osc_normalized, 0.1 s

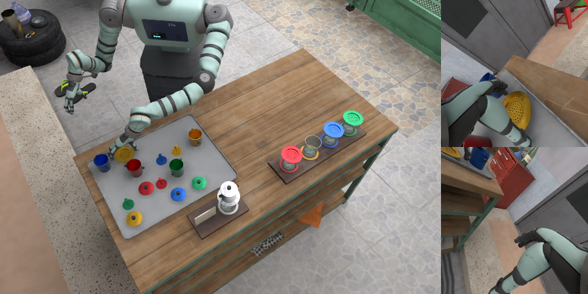R 425 -368 794, 0 0 -100, 94 -33 0, 81, tips 13 -10 103, 18 89 104, 3 90 105. L 632 -92 775, -2 3 -100, -56 83 4, 81, tips 4 -1 105, 18 -110 90, 3 -106 101. Base. Camera 1384 381 1961, -57 -6 -82, -11 99 0

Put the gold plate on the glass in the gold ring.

[0.000, 0.000, 0.000, 0.000, 0.000, 0.000, -1.00, 0.000, 0.000, 0.000, 0.000, 0.000, 0.000, 0.000, 0.000, 0.000, 0.000, 0.000, 0.000, 0.000, 0.000, 0.000, -1.00, 0.000, 0.007, 0.000, 0.000, 0.000, 0.000, 0.000, 0.026, 0.013, 0.000, 0.000, 0.000]
